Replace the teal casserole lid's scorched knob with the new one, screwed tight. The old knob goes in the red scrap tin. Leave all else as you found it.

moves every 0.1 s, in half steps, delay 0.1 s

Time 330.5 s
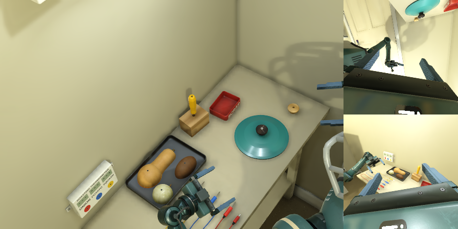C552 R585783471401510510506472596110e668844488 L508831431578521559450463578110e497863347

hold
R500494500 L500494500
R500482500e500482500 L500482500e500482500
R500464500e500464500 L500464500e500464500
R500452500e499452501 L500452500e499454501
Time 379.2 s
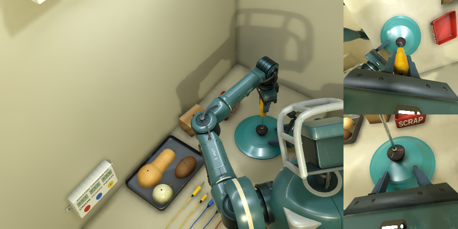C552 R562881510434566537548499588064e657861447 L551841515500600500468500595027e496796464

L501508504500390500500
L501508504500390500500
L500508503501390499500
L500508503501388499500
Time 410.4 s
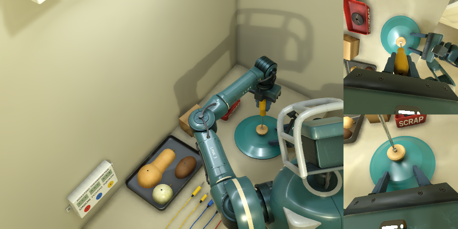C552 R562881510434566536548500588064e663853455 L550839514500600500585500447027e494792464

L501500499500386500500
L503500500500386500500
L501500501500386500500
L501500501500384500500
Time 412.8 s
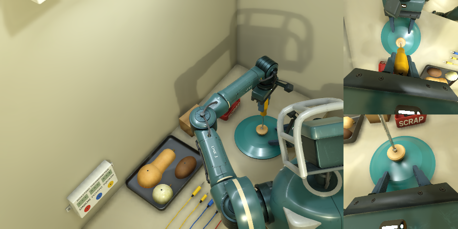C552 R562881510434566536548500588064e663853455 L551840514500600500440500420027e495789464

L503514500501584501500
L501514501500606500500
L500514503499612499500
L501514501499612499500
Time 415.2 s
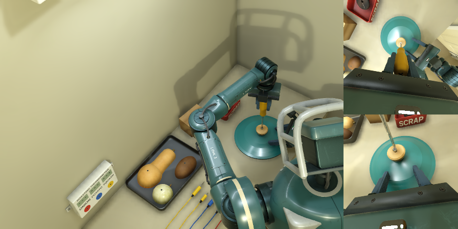C552 R562881510434566536548500588064e663853455 L551840514500600501593500463027e495792464

L499494501497520500500
L499490499500460500500
L501492499501412501500
L500498500500390500500
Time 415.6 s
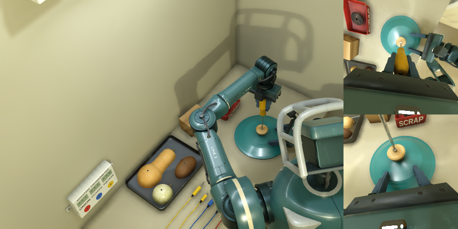C552 R562881510434566536548500588064e663853455 L551839514500600500585500448027e494791464

L500502500499386499500
L501502499500384500500
L503502500500384500500
L501500501500384500500
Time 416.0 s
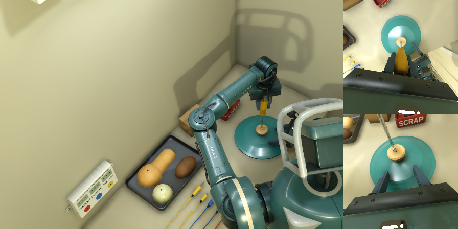C552 R562881510434566536548500588064e663853455 L551839514500600500597500526027e494791464

L501500501500386500500
L501500501500384500500
L501500501500384500500
L500500503500384500500
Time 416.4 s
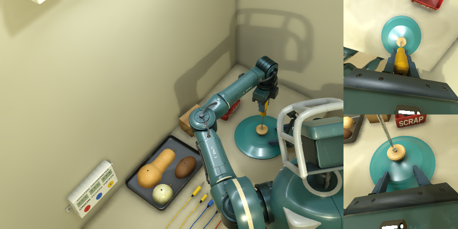C552 R562881510434566536548500588064e663853455 L551839514500600500545500589027e495790464

L500502503500386500500
L500502503500386500500
L500500503500384500500
L500500503500384500500
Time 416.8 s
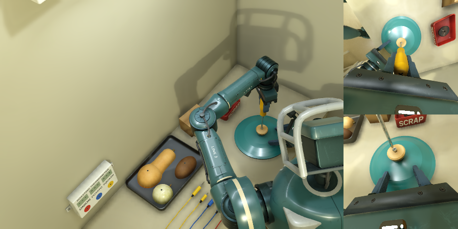C552 R562881510434566536548500588064e663853455 L551839514500600500464500593027e495790464

L500500503500384500500
L500500503500386500500
L500500503500386500500
L499500501500384500500
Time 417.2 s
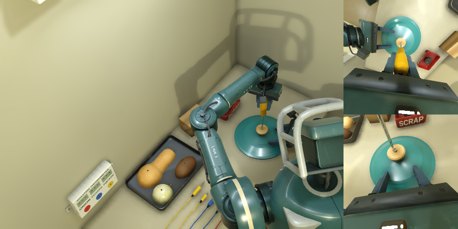C552 R562881510434566536548500588064e663853455 L551839514500600500407500536027e495789464

L499500501500384500500
L497502500500386500500
L497502500500390500500
L498500504497414500500
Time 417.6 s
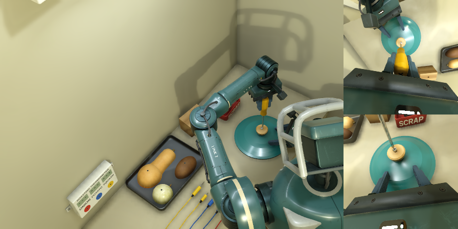C552 R562881510434566536548500588064e663853455 L551839514500600501411500454027e495789464

L500500506497444500500
L500500500500472500500
hold
hold
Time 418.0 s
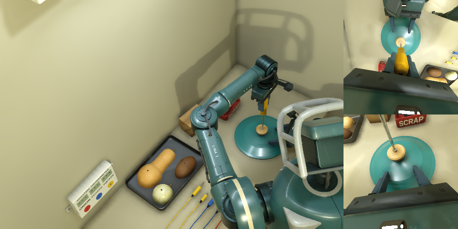C552 R562881510434566536548500588064e663853455 L551839514500600500440500420027e495788464

hold
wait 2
L500512503
L500522503500508500500
L500518503500544500500
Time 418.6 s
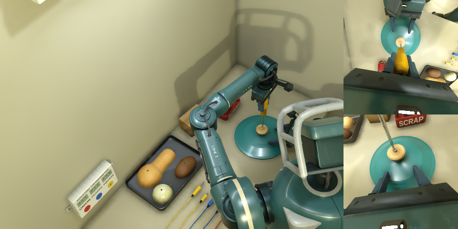C552 R562881510434566536548500588064e663853455 L551840514500600500440500420027e495789464

L500514503500584500500
L501514501500604500500
L501514501500608500500
L500514503499610499500
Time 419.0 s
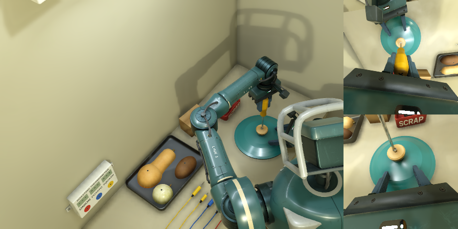C552 R562881510434566536548500588064e663853455 L551840514500600500409500458027e495789464

L501514501499612499500
L500514500500612497500
L500514500500610497500
L501514501499610499500
